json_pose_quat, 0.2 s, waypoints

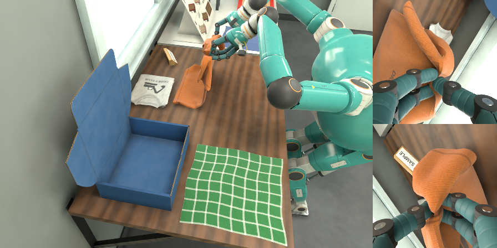R 598 -119 193, 64 1 -77, -71 40 -58, 0, tips 0 -7 143, 12 8 145, -12 8 144. L 591 120 252, 72 -1 -69, 63 40 66, 0, tips 0 5 142, 12 -5 144, -12 -6 144. Base. Camera 514 1051 825, 13 -68 -72, -98 -20 1
{"right": {"position": [0.598, -0.119, 0.193], "rotation": [0.284, -0.518, 0.786, -0.183], "gripper": 0.000, "thumb": [0.000, -0.007, 0.143], "index": [0.012, 0.008, 0.145], "middle": [-0.012, 0.008, 0.144]}, "left": {"position": [0.591, 0.120, 0.252], "rotation": [0.330, 0.505, 0.769, 0.213], "gripper": 0.000, "thumb": [0.000, 0.005, 0.142], "index": [0.012, -0.005, 0.144], "middle": [-0.012, -0.006, 0.144]}, "base": [0.000, 0.000, 0.000]}

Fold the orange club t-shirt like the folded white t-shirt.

{"right": {"position": [0.585, -0.119, 0.180], "rotation": [0.266, -0.522, 0.792, -0.171], "thumb": [0.000, 0.018, 0.126], "index": [0.012, -0.012, 0.134], "middle": [-0.012, -0.012, 0.133]}, "left": {"position": [0.577, 0.119, 0.238], "rotation": [0.310, 0.510, 0.777, 0.199], "thumb": [0.000, -0.019, 0.126], "index": [0.012, 0.013, 0.134], "middle": [-0.012, 0.014, 0.133]}}
